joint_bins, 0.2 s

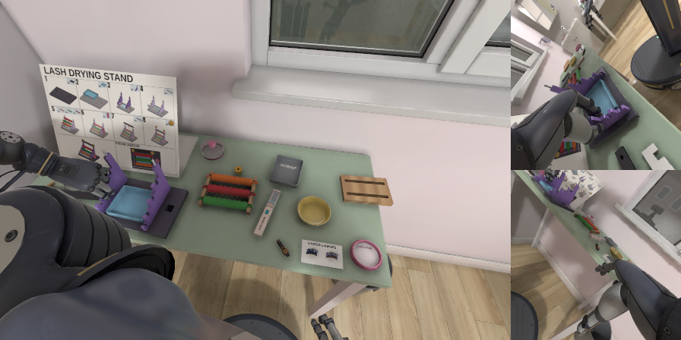R joints -22 59 -59 142 -32 -35 48, 196 -80 9, 20 23 -95, 65 70 31, 96, tips 15 -13 123, 24 106 124, 6 106 125, -10 40 66, -21 40 59. L joints 100 125 -121 87 130 -73 -127, 186 588 56, 25 3 -97, -33 94 -6, 5, tips 15 -37 124, 25 -57 126, 9 -57 126, -10 -43 56, -22 -42 51. Torso joints 706. Base. Head 33 51. Camera 113 41 611, 52 34 -78, 54 -84 0

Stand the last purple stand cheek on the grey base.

168 106 122 132 179 92 101 255 128 128 128 128 128 128 128 128 128 128 128 128 128 128 128 124 131 136 133 128 125 131 24 128 131 128 128 125 128 128 125 128 128 128 128 128 128 128 128 128 128 128 128 128
